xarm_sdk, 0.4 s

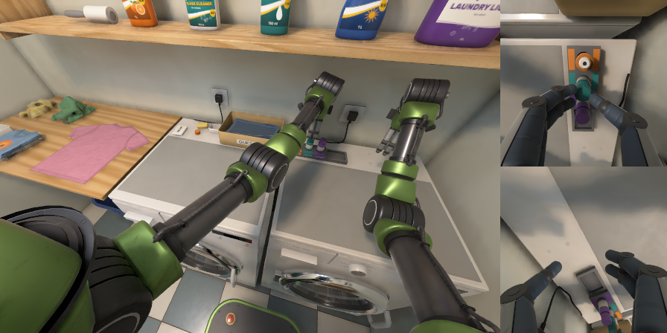R 758 -325 139, 0 0 -100, -92 38 0, 64, tips 0 -41 145, 12 40 146, -12 39 146. L 798 -65 113, -1 0 -100, 100 -8 -1, 19, tips 0 17 146, 12 -18 148, -12 -19 149. Base. Camera 113 20 583, 66 19 -73, 27 -96 0
right.set_servo_cartesian([758.2, -325.4, 138.6, -180.0, -0.2, -112.5])
right.set_gripper_position(429)
right.move_thumb(0.0, -41.2, 145.2)
right.move_index(11.5, 39.7, 146.4)
right.move_middle(-11.5, 39.2, 146.1)
left.set_servo_cartesian([798.2, -65.0, 112.8, -179.6, -0.1, 85.5])
left.set_gripper_position(126)
left.move_thumb(0.0, 17.0, 145.5)
left.move_index(11.5, -18.3, 148.5)
left.move_middle(-11.5, -19.4, 148.6)
base.move(0.0, 0.0, 0.0)

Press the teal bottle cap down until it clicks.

right.set_servo_cartesian([758.0, -325.4, 138.4, -179.9, -0.2, -112.5])
right.set_gripper_position(433)
right.move_thumb(0.0, -41.5, 145.2)
right.move_index(11.5, 39.5, 146.5)
right.move_middle(-11.5, 39.6, 146.1)
left.set_servo_cartesian([798.5, -65.2, 114.3, -179.8, -0.1, 85.5])
left.set_gripper_position(108)
left.move_thumb(0.0, 17.5, 145.7)
left.move_index(11.5, -17.1, 147.0)
left.move_middle(-11.5, -16.8, 147.1)
base.move(-0.1, 0.1, 0.0)
